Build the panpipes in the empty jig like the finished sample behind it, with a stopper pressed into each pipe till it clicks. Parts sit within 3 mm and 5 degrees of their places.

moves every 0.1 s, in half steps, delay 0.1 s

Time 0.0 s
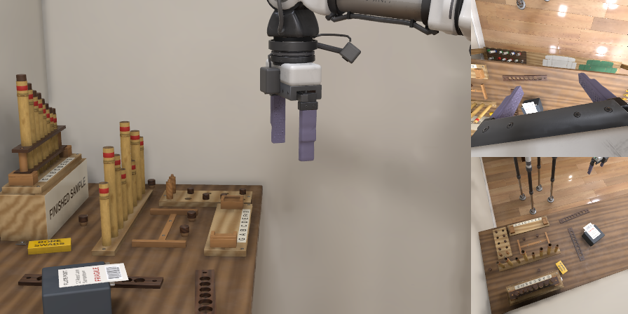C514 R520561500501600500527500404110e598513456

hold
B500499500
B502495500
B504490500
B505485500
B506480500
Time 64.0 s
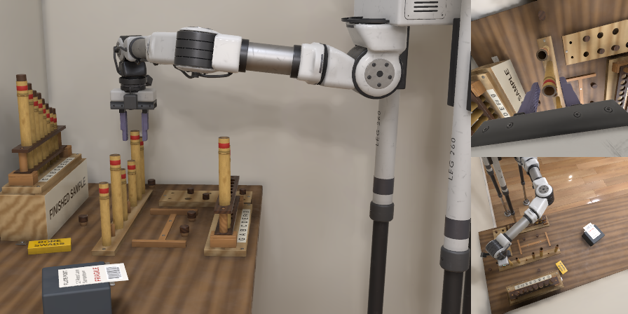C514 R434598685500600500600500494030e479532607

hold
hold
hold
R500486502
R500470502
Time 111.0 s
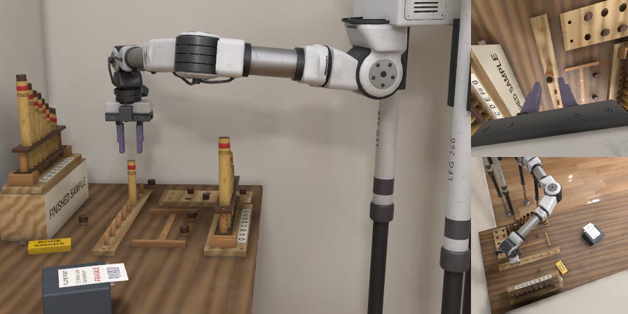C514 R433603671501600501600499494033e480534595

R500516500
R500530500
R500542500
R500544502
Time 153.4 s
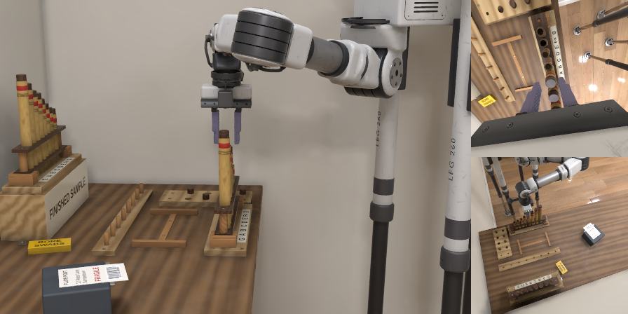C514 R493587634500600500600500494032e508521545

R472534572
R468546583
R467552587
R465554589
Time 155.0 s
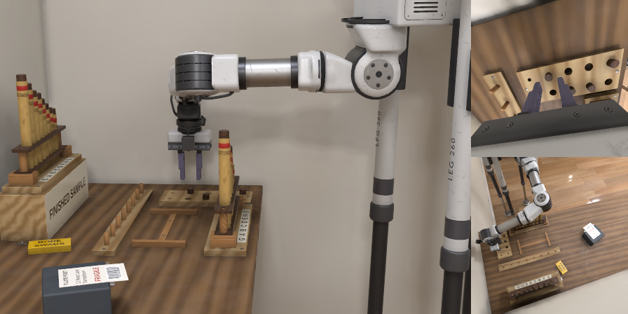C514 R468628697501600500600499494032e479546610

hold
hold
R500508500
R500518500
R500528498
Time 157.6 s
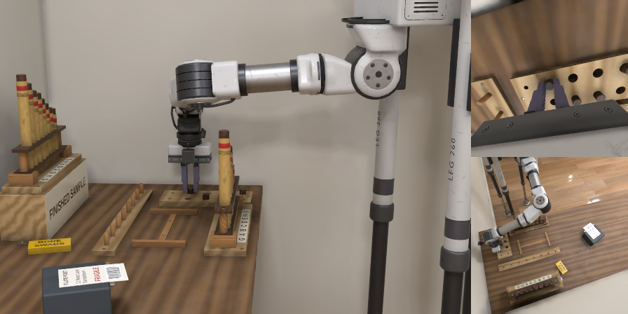C514 R468636697500600500600500494017e479550611

R500488500
R500474498
R507458485
R514450468e498474459
R525442446e500470435
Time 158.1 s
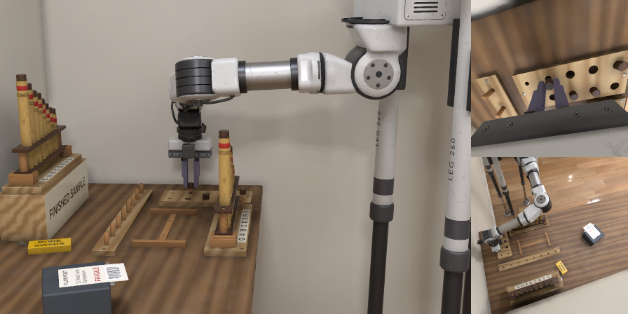C514 R469629694500600500600500494017e479545606

R533438425
R537436415
R539440412
R539438412
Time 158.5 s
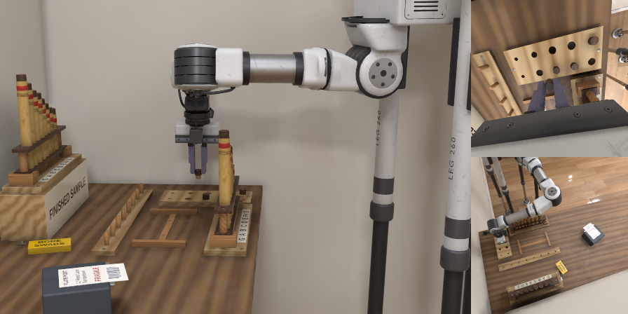C514 R477616678500600501600500494017e481536587

R539440412
R539440412
R537438411
R537438411
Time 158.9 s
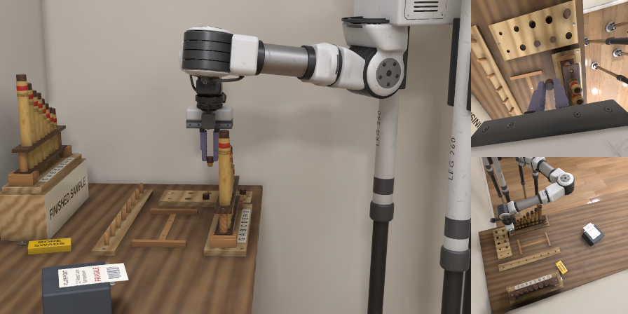C514 R485602659500600501600500494017e490527568

R539440414
R535450421
R529464434
R516484458
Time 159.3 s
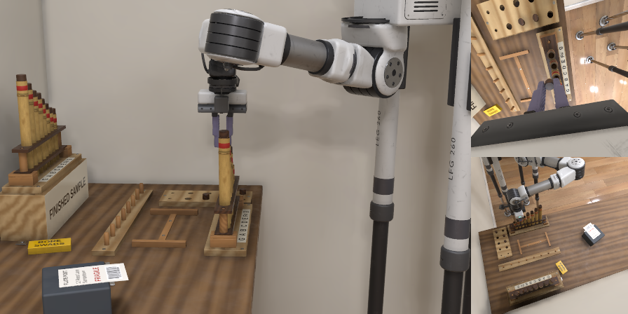C514 R493591642500600501600500494017e502521551

R508500481
R503506494
R500506498
hold
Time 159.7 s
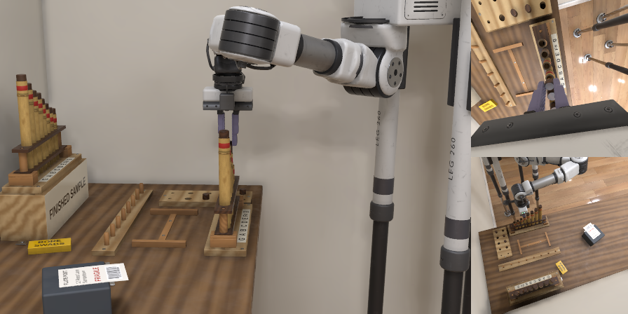C514 R495590638500600500600500494017e504521548

hold
hold
R500506500
R500512500
R500516500
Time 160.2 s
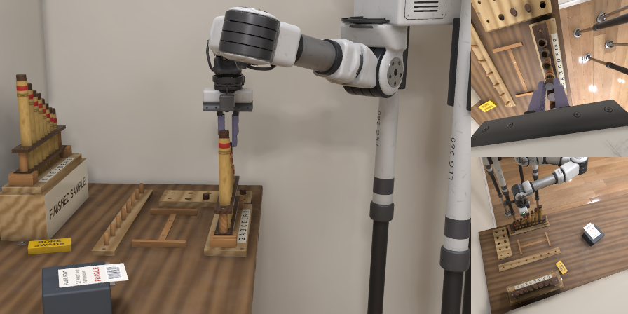C514 R495591637500600500600500494017e504522548

R500516500
R500514500
R500512500
R500512500
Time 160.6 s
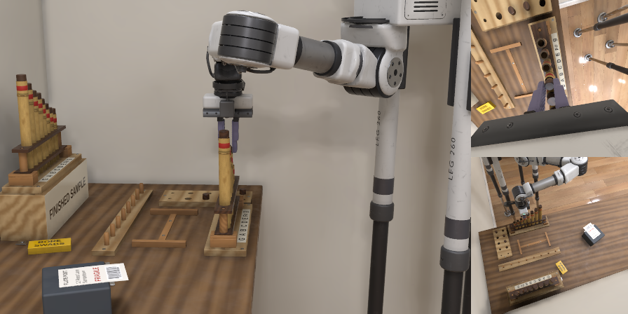C514 R495594638500600500600500494017e504523549

R500512500
hold
hold
hold
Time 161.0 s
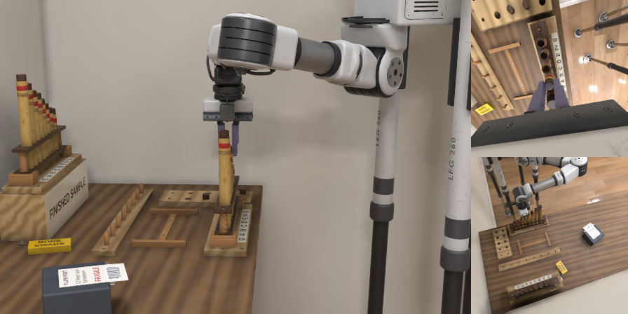C514 R495596638500600500600500494017e503524549

R500504500500500500514
hold
hold
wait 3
R500492500
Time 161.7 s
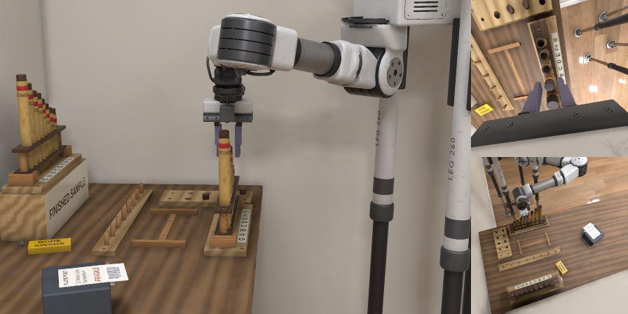C514 R495596638500600500600500494031e503524549

R500480500
R501474504
R502478511500500500503
R505492529
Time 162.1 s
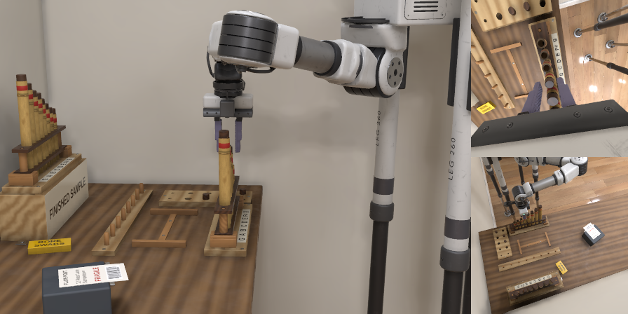C514 R495592638500600500600500494031e503522549

R508516552
R511536571
R513548584500500500503
R514554588500500500503e439536594
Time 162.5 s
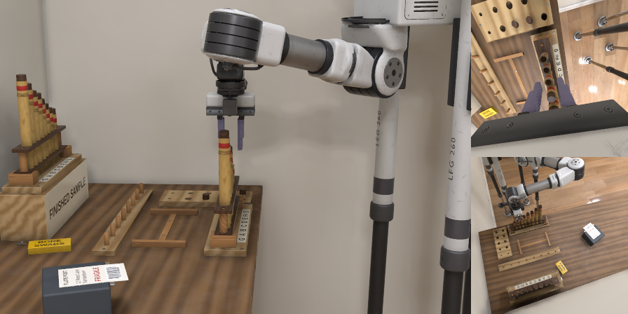C514 R497597650500600500600500494032e492524564

R513556590e447538598
R513556590
R516556589
R516556589
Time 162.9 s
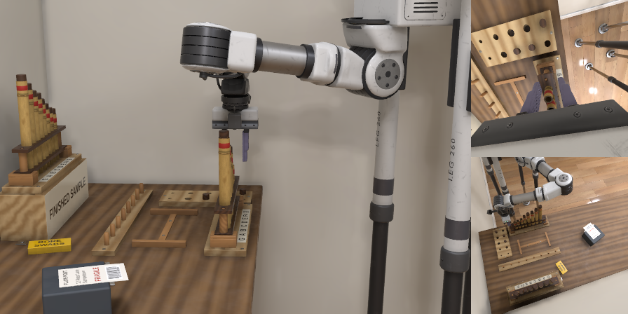C514 R500609670501600500600499494034e482532587

R514556588
R513554584
R512552576
R510546557
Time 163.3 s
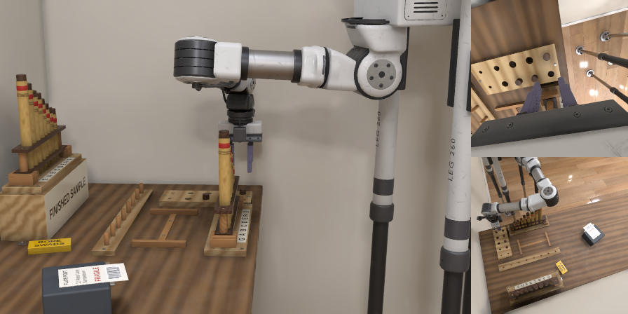C514 R503621688501600499600499494034e479540607

R504534531
R502520513
hold
R500502500
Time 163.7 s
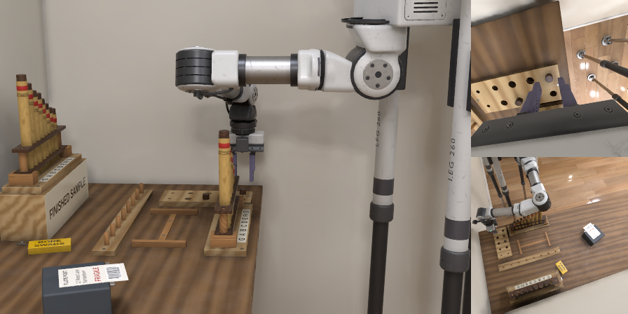C514 R503628695500600500600500494034e479543612

hold
hold
R498508500
R498516500
R498524498
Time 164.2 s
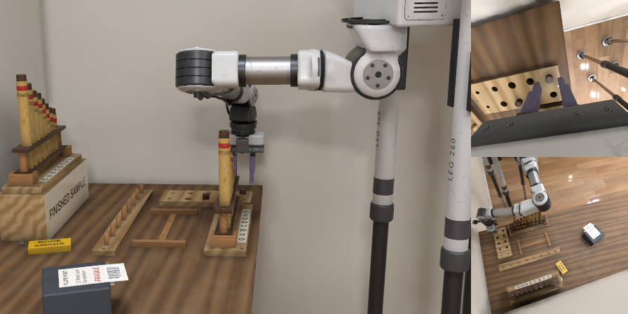C514 R503629695500600500600500494034e479544612

R498528498
R500526500
R500520500
R500510500
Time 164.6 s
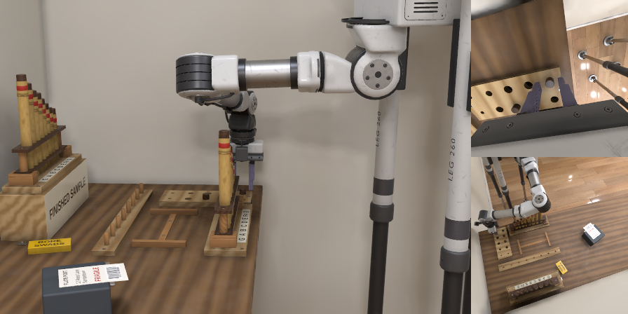C514 R503635694500600500600500494034e479547612

hold
R500500500
R500500500500500500480
hold
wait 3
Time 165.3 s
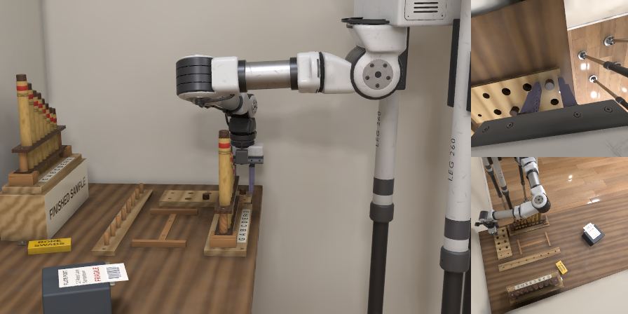C514 R503635694500600500600500494032e479548612

hold
hold
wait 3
R500486500
R500468500
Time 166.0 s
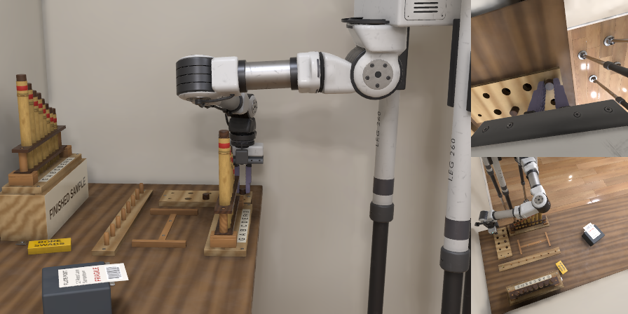C514 R503635694501600500600499494017e479547612

R499440494
R497418483
R493410460
R492416437
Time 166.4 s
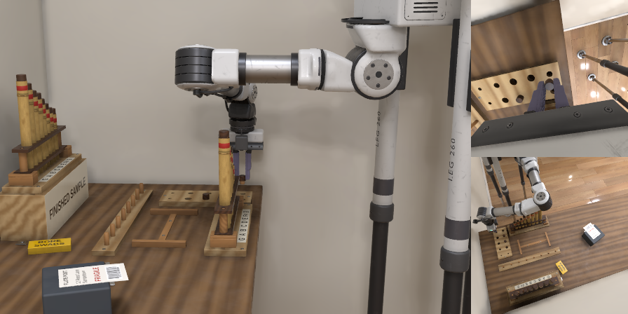C514 R503621692500600500600500494017e479537606

R487430418
R485442408
R484450401e527472389
R482450401
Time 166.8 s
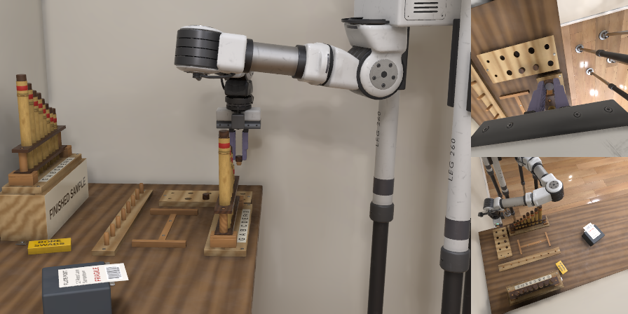C514 R500606674500600501600500494017e483529584

R482450401
R484452403
R486460414
R489472429
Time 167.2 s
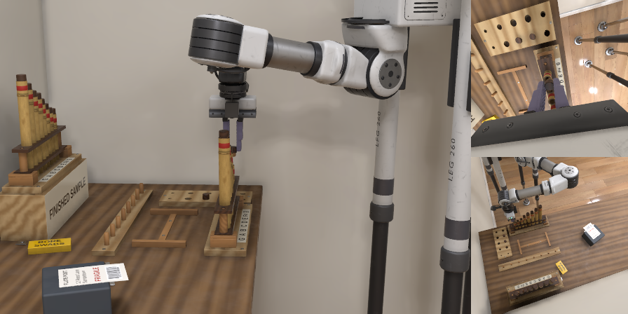C514 R496595652500600501600500494017e494523561

R493490454
R496506477
R497508493
R498504500
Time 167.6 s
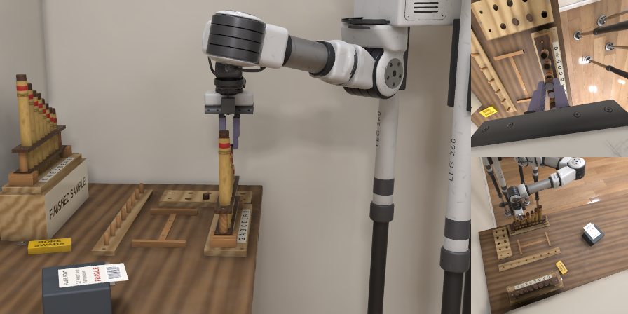C514 R495594644500600500600500494017e499523554

R500502500
hold
hold
hold
R500508500
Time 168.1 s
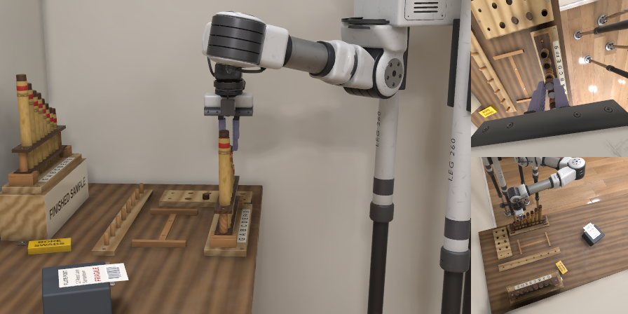C514 R495594644500600500600500494017e499523554

R498514500
R498516500
R498516500
R500514500
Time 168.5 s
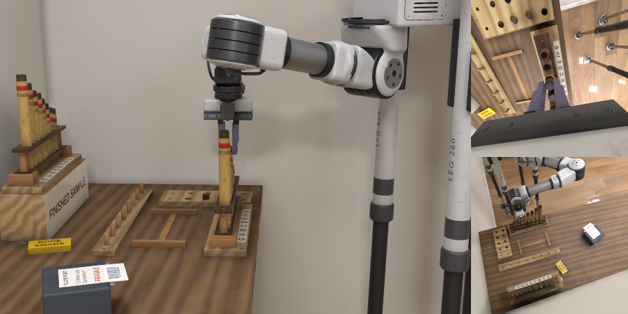C514 R495597644501600500600499494017e498525555

R500512500
R500512500
R500512500
hold
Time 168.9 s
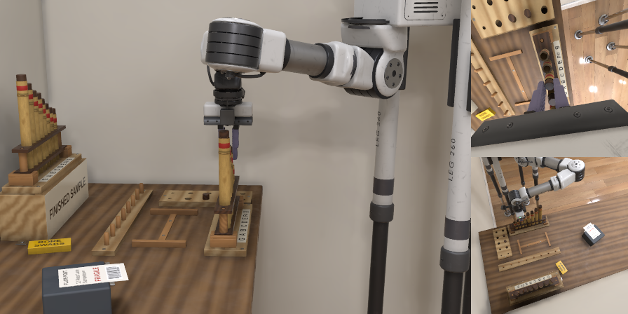C514 R495600644500600500600500494017e498526555

hold
hold
R500504498500500500514
hold
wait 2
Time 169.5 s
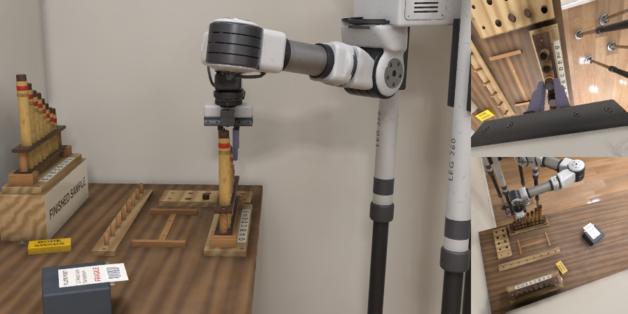C514 R495600643500600500600500494031e498526555

hold
hold
R500492502
R500480502
R499474504500500500503
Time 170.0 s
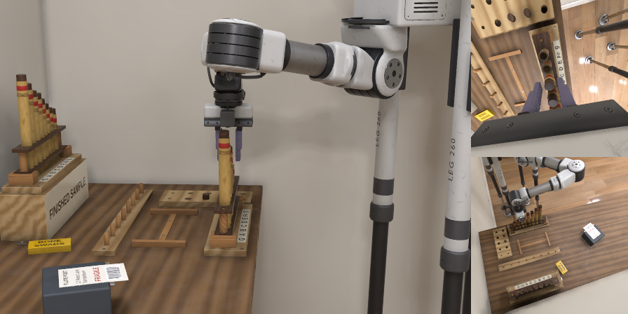C514 R495599644500600500600500494031e498525555

R496476511
R488490530
R480510553
R472530572
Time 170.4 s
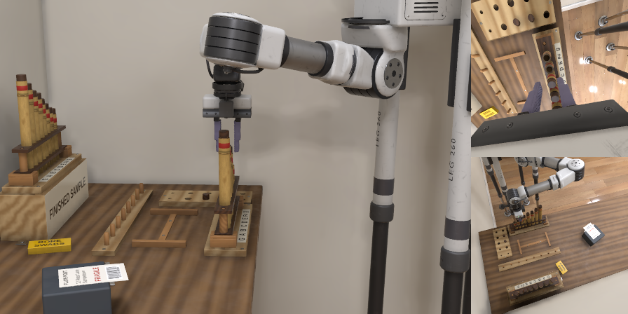C514 R493596648500600500600500494034e494524561

R468542581
R467546587
R467546589
R467550585
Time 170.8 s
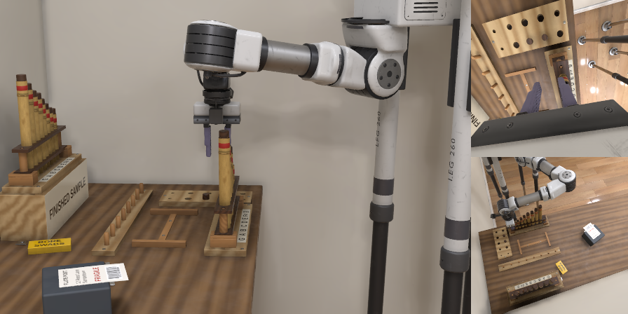C514 R486605666501600500600499494034e484530580

R469558580
R473568566
R483578546
R490572522e493550525
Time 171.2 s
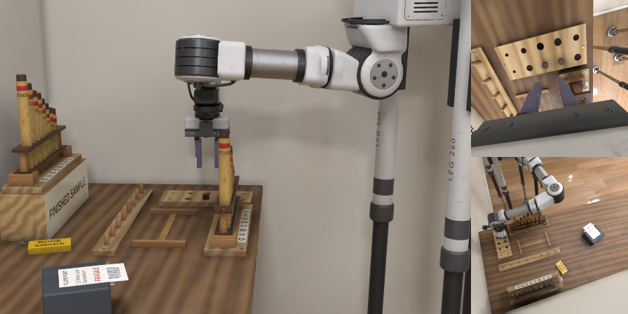C514 R480618682501600500600499494034e480539596

R495550507
R498528502
hold
hold
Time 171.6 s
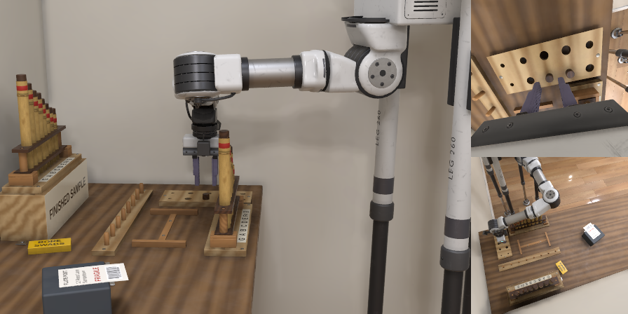C514 R479628684501600500600499494034e479544597

hold
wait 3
R500498500
hold
hold
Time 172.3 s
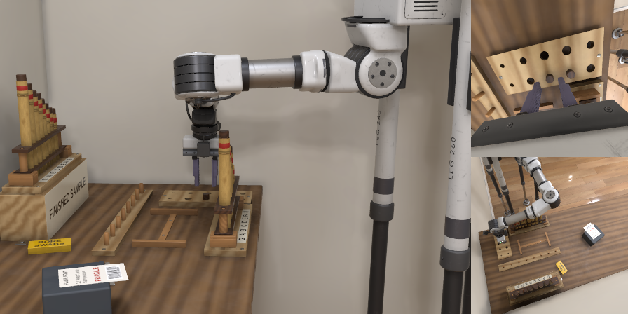C514 R479628684500600500600500494034e479544597

hold
R500510500
R500518498
R500526498
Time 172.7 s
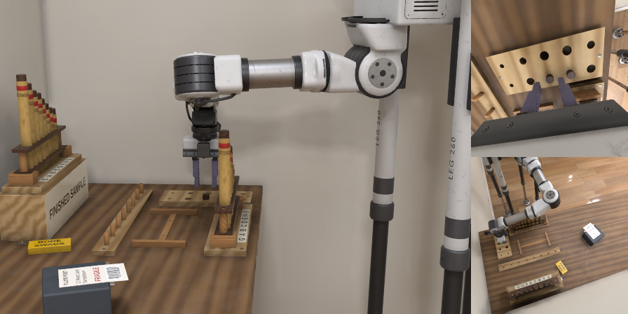C514 R479630684500600500600500494034e479545597

R500532498
R500528498
R500520500
R500510500
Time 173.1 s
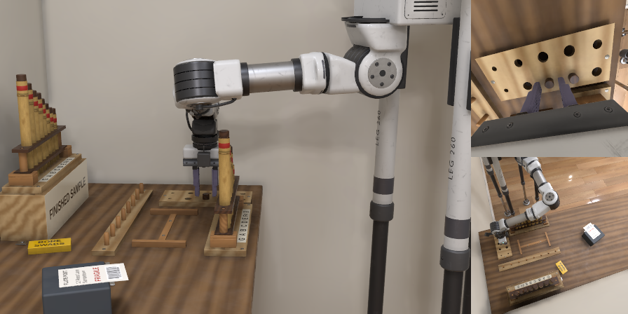C514 R479635683500600500600500494034e479548598

R500504500
hold
R500500500500500500479
hold
hold
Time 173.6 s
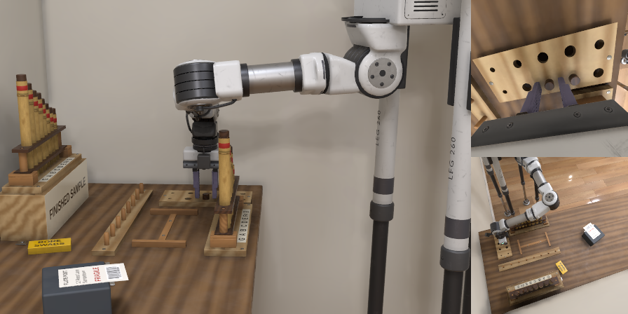C514 R479636683500600500600500494029e479549598

hold
hold
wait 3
R500486500
R500468500
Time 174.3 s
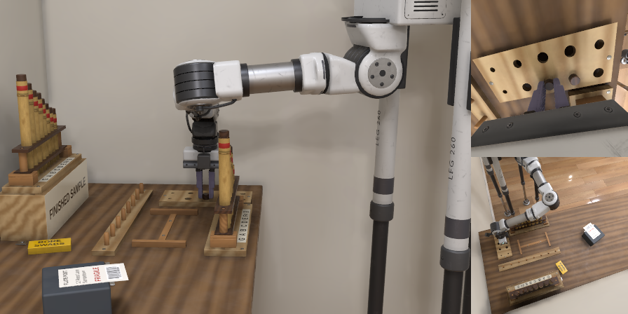C514 R479635683500600500600500494017e479548598

R503440496
R507416487
R516408468
R526412450
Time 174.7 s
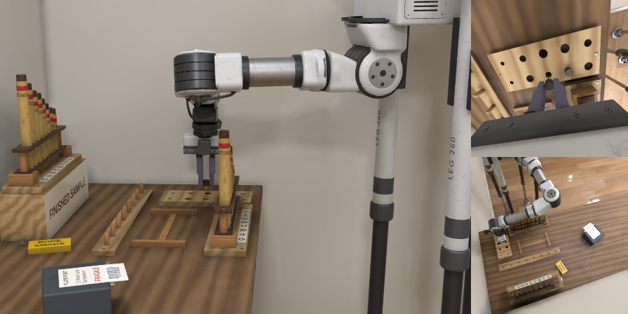C514 R480621681500600500600500494017e480538592

R534426431
R538438420
R540442416
R540444416
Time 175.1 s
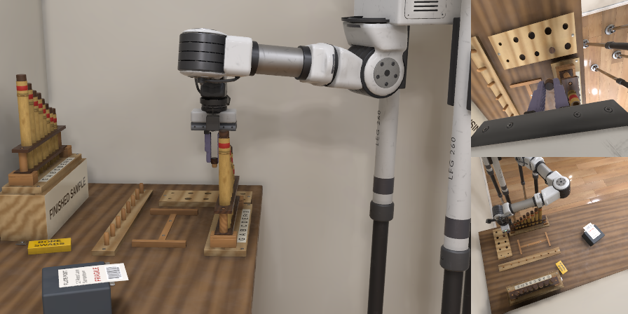C514 R487605666500600501600500494017e486528575

R537454426
R530468439
R518488461
R508504481
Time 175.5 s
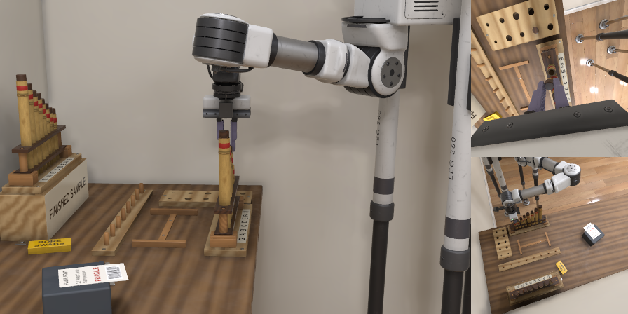C514 R495596651500600500600500494017e494523561

R503508494
R500506500
hold
hold
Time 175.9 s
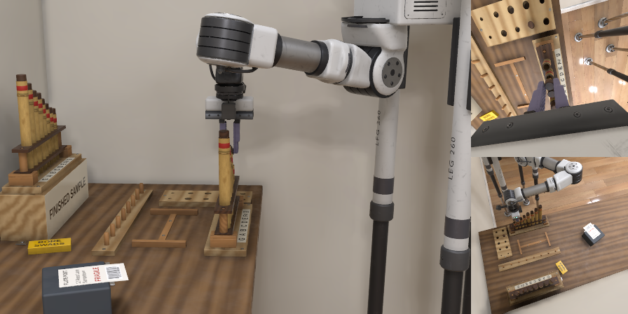C514 R495597650500600500600500494017e494524561

hold
R500506498
R500514498
R498518498
R498516500
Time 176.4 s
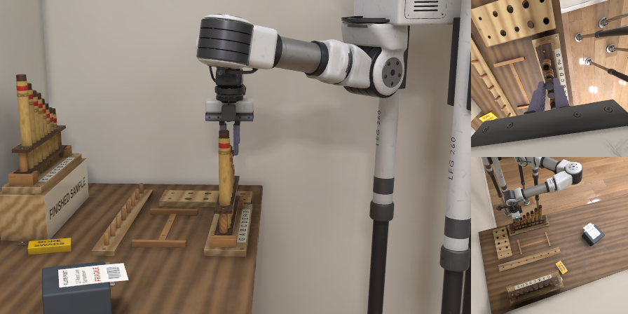C514 R495599650500600500600500494017e494525561

R500514500
R500514500
R500512500
R500510500
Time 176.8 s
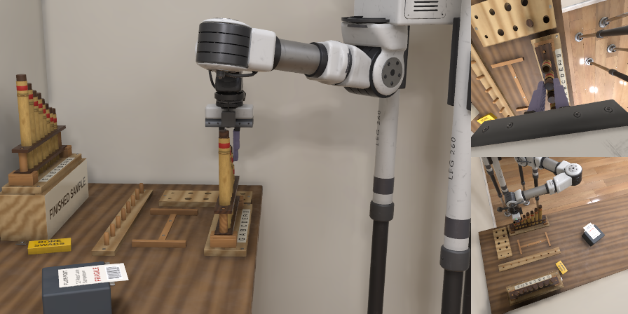C514 R495603650500600500600500494017e493527561

R500506500
hold
hold
R500502500500500500514
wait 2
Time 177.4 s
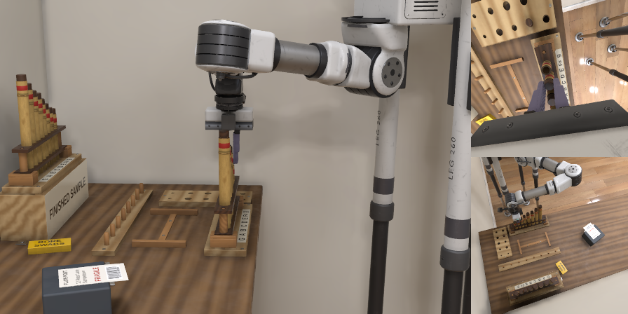C514 R495604650500600500600500494017e493527561

hold
hold
hold
R500492500
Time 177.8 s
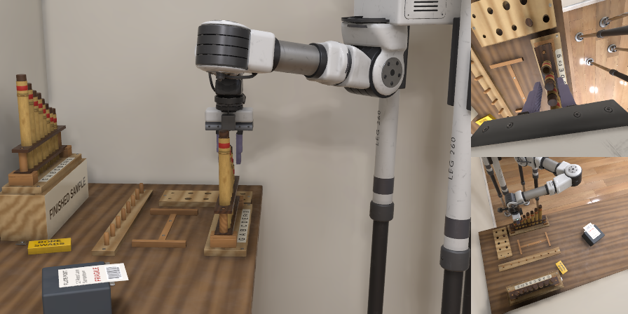C514 R495604650500600500600500494031e493527561

R500480500
R499472504
R499474514500500500503
R496492534
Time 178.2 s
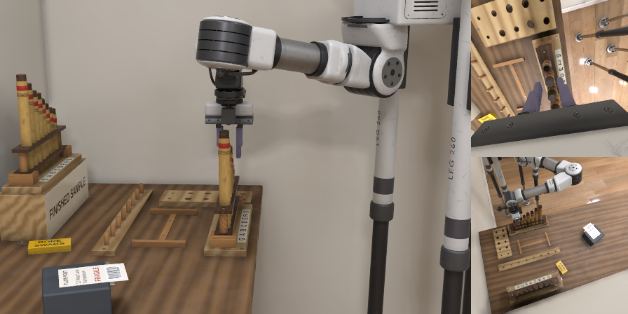C514 R495599651500600500600500494031e493525562

R493516560
R489536579
R489546590
R489552591e462542591
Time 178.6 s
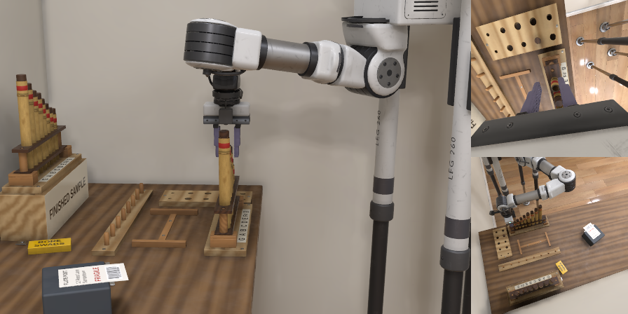C514 R493605667501600500600499494034e485528579

R489558588
R491568570
R493578546
R496574524
